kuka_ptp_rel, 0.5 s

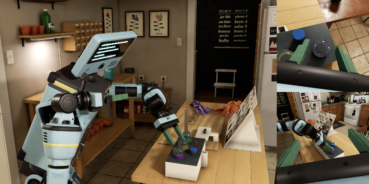R joints 40 54 63 144 -64 77 3, 294 -316 416, 72 69 -7, 69 -71 15, 110. L joints 114 9 -86 97 -125 63 51, 538 -133 155, 49 -49 -72, -70 -71 1, 60. Torso joints 408. Base. Camera 475 -1387 703, -8 97 -24, 100 8 -2

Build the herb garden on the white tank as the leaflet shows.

R: PTP_REL {A1 -0.11, A2 -0.23, A3 0.01, A4 0.02, A5 -0.03, A6 0.13, A7 -0.15}
L: PTP_REL {A1 1.54, A2 13.18, A3 1.77, A4 16.47, A5 -2.51, A6 8.64, A7 10.64}
L: GRIP(52.1)
